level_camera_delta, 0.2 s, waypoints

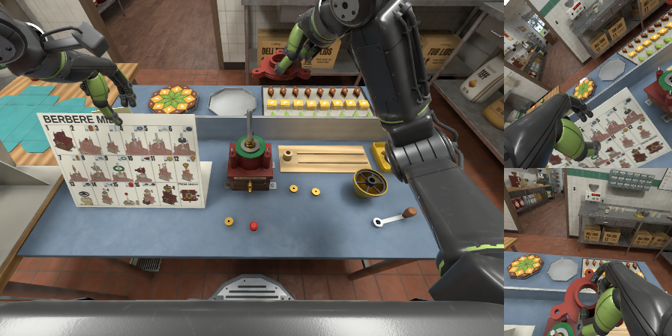R 62 231 449, -47 87 15, 30 0 95, 29, tips 16 17 108, 16 77 109, 6 45 63, -10 42 56, -22 41 51. L -273 275 347, 0 100 0, 0 0 -100, 42, tips 15 -18 125, 24 -75 126, 6 -75 125, -9 -40 66, -21 -39 60. Base. Head 0 54. Camera 618, 0 81 58, 100 0 0

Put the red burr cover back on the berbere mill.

R461477487501498500485t501511498i501489497m500500500r499500501l500500500 L500500500t500499500i500500500m500500500r500500500l500500500
